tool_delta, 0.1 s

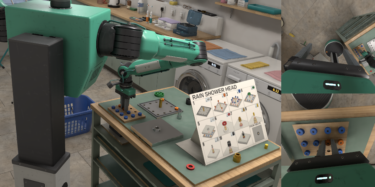R -27 798 1591, 0 100 0, -66 0 75, 18. L -408 431 1857, 0 100 0, 96 0 -27, 110. Base. Camera 837, 3 41 91, 100 -7 0

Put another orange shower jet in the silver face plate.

R500500499500500500482 L500500500500500500500 B500500500
